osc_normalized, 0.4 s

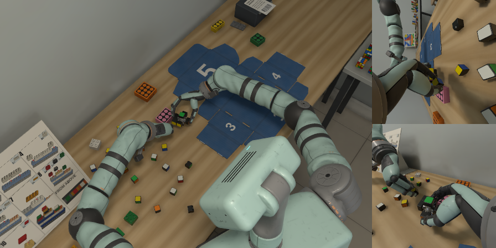R 613 -99 57, -43 58 -69, 81 59 -1, 50, tips 12 7 104, 21 69 105, 6 70 105. L 598 -16 59, 52 -19 -83, 28 96 -4, 6, tips 13 -27 104, 14 -53 105, 6 -38 53. Base. Camera -49 247 1185, 47 -26 -84, -49 -87 -1

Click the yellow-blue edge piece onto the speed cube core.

[0.000, 0.000, 0.000, 0.000, 0.000, 0.000, 0.13, -0.008, -0.077, 0.044, 0.004, 0.039, 0.012, -0.001, 0.038, 0.016, -0.180, -0.179, -0.043, -0.187, -0.364, -0.537, 1.00, 0.000, 0.000, 0.000, 0.000, 0.000, 0.000, 0.000, 0.000, 0.000, 0.000, 0.000, 0.000]
